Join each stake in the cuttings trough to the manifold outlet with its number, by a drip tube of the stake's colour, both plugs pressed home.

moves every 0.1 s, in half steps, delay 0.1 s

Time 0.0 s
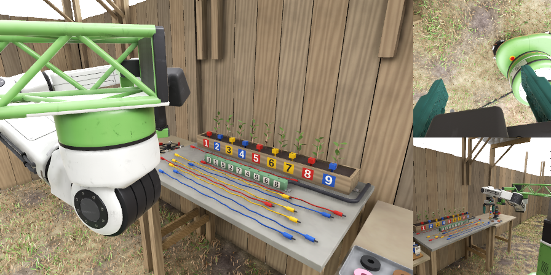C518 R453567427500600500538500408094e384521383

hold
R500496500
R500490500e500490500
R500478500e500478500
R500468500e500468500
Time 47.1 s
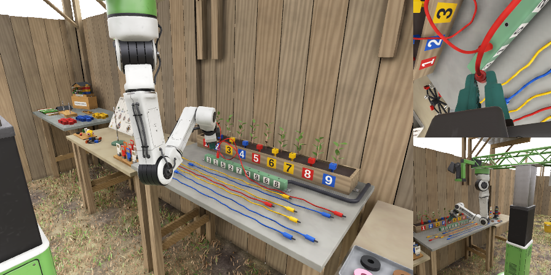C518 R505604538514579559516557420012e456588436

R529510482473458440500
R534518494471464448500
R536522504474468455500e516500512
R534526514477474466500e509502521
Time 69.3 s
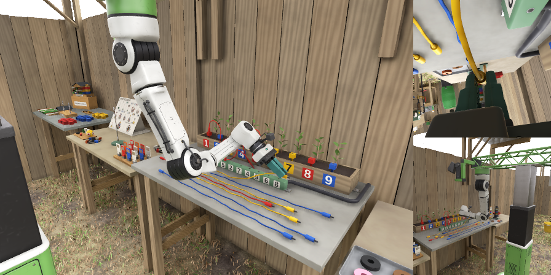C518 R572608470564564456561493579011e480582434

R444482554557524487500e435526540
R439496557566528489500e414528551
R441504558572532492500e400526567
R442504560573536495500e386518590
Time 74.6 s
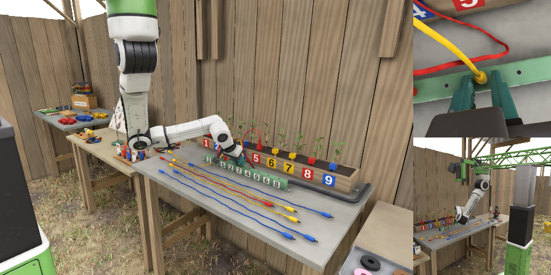C518 R537621522544579543571499429024e428576492

R498500500
R495494495
R489484487
R475468476
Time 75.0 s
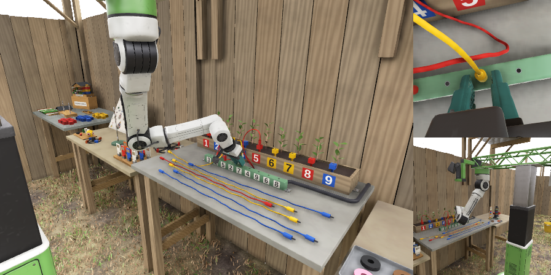C518 R537620521543579543571500429024e427576492

R465452467
R458438461
R457430463500500500520
R454430479
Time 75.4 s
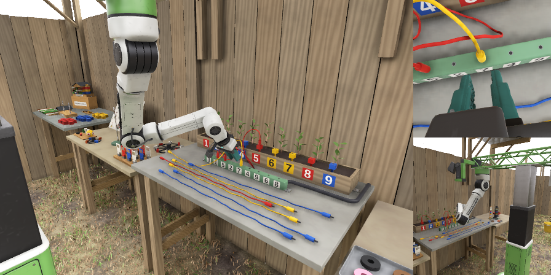C518 R529609514544579543571499429024e421574492

R451438501
R443450532501502502500
R433464558504504509500
R417474579511512521500
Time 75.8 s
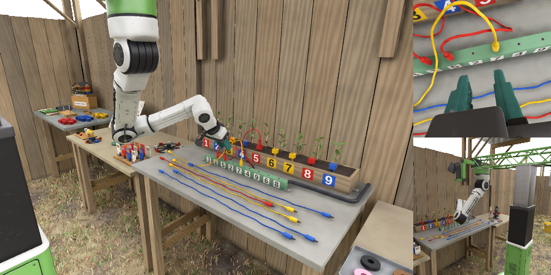C518 R518597517543579543570501428035e412569495

R404482592520522538500
R396488601525532559500
R393494602529542577500
R395494604526548588500
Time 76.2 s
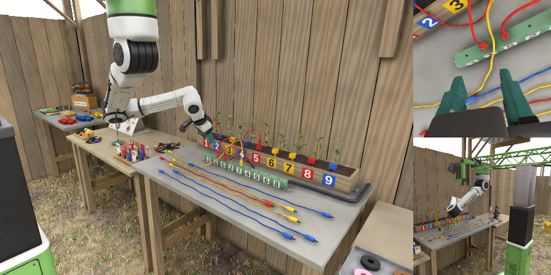C518 R495594539520584551543539419044e399544513

R393494604519550595500
R397494605507550598500
R397498603499550600500
R405518597488546600500
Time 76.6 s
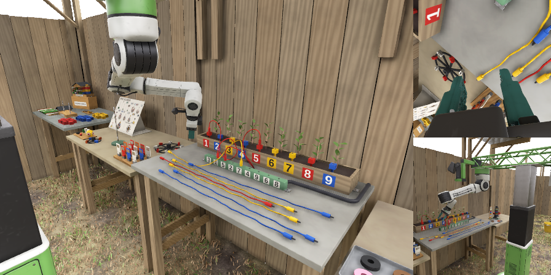C518 R475593559486581557485555418044e403523526

R413542590483542597500
R429566574478536585500
R446580555477526569500
R467586533483516547500
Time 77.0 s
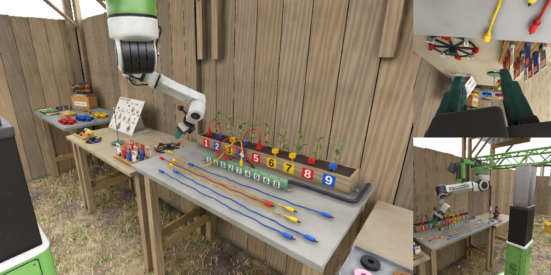C518 R458603577452567556436517425044e419511535

R484584517490510526500
R493564503493504511500
R499538498497502503500
R500516498
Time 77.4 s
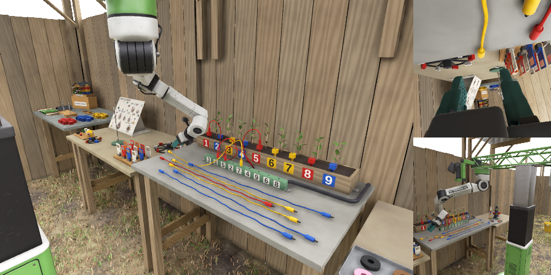C518 R455617581444562555430500429044e430522536

hold
hold
R500500498
hold
R490500508500504500500e496492501
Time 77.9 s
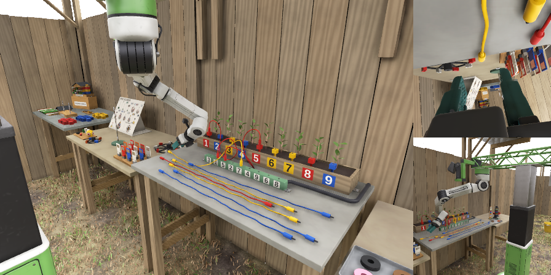C518 R455619581444562555430500429044e430523535

R471500526500510500500e483482502
R452498544500516498500e460484497
R441498556500520498500e435494487
R450496548502516500500e442498484
